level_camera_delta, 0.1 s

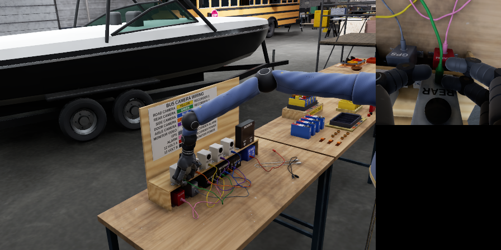R -56 869 1475, -12 99 11, -67 0 -74, 17, tips 0 -21 159, 15 19 160, -15 16 158. Base. Camera 1012, -2 35 94, 100 5 0

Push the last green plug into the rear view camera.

R506492497500499500508t500497500i500502500m500510502 B500500500
